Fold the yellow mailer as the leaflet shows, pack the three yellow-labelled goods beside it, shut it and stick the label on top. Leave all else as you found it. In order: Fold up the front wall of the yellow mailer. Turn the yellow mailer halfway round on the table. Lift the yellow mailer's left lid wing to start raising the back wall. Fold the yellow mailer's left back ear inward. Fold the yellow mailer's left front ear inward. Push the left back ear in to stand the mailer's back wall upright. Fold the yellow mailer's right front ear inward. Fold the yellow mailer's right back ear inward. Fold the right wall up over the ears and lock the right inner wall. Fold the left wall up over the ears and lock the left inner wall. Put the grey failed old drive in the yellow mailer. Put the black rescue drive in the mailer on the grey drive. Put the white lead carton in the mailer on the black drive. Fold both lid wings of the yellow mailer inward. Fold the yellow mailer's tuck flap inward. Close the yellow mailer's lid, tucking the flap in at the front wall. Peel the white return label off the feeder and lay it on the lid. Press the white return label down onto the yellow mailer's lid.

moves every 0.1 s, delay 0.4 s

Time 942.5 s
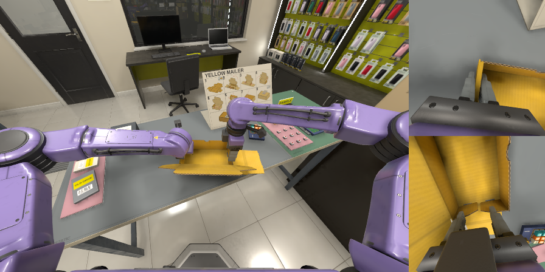C546 R528617337500600499503501600057e597546292 L476626349494584553600508499014e402560295 E500546

L497516503502498503500
hold
hold
hold
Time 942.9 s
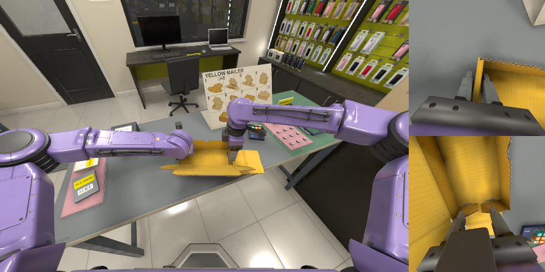C546 R528617338500600499503501600057e597546293 L476629349494586551600509498021e402562297 E500546

hold
L498513504
hold
hold
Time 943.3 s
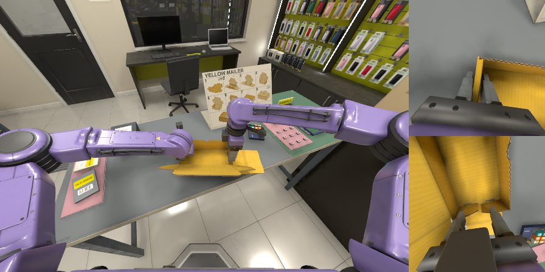C546 R528617338500600499503501600057e597546293 L476630349493586550600509498021e403562297 E500546

L498508504504498502478
L498502504
L498497504
L498492504
L498492504
hold
L497506504
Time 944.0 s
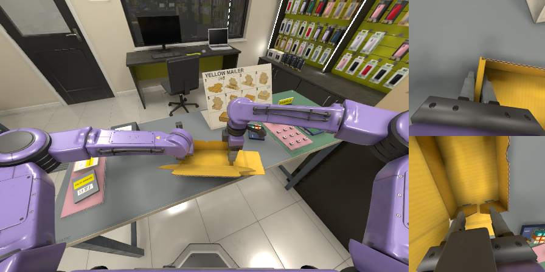C546 R528617337500600499503501600057e597546293 L476629349494587549600508498015e403562296 E500546

L497512504
L497516504504499504500e505508505
L497515503504499505510
L498513503504498506506
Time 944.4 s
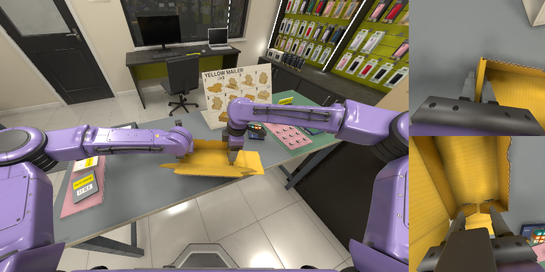C546 R528617337500600500503500600057e596546292 L476627349494587550600508499014e402560296 E500546

hold
L499514503
hold
hold
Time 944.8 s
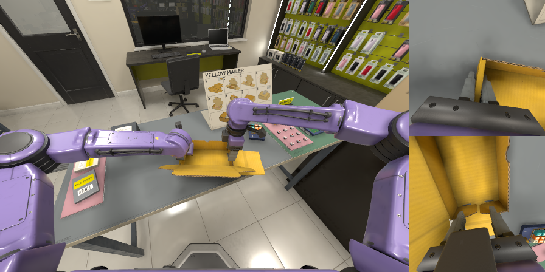C546 R529617337500600500503500600057e597546293 L477630349496587550600506498024e402562296 E500546

hold
hold
L500513505505497503497
L501513507
hold
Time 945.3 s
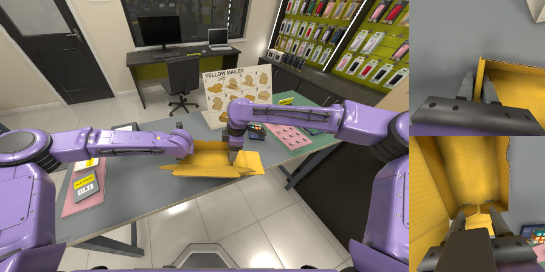C546 R529617338500600500503500600057e597546293 L476630349494587550600509497021e403562297 E500546

L500513507505497502497
hold
hold
hold
L498513505505497503496
